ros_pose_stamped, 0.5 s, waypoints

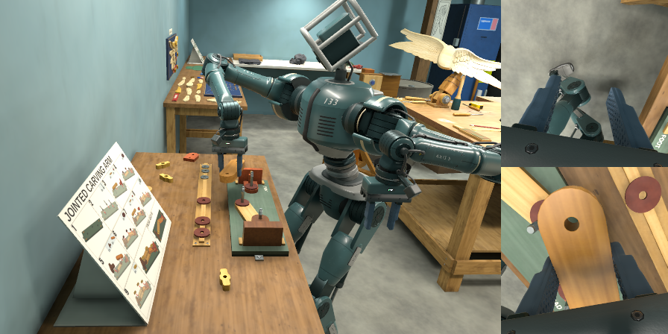R 395 -92 124, -2 9 -100, 68 -73 -8, 50. L 271 421 157, 0 0 -100, 86 -51 0, 48. Base. Camera 1030 909 631, -54 -75 -38, -83 56 6
right_pose: {position: {x: 0.3950, y: -0.0917, z: 0.1242}, orientation: {x: -0.931, y: -0.363, z: -0.006, w: 0.043}}
right_gripper: {position: 0.0504}
left_pose: {position: {x: 0.2708, y: 0.4206, z: 0.1573}, orientation: {x: -0.869, y: -0.495, z: 0.001, w: 0.001}}
left_gripper: {position: 0.0484}
base: {forward: 0.0000, left: 0.0000, turn_left: 0.000}

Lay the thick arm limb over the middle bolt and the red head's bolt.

right_pose: {position: {x: 0.3529, y: -0.0583, z: 0.1171}, orientation: {x: -0.929, y: -0.367, z: 0.005, w: 0.040}}
right_gripper: {position: 0.0410}
left_pose: {position: {x: 0.2705, y: 0.4206, z: 0.1575}, orientation: {x: -0.869, y: -0.495, z: 0.001, w: 0.001}}
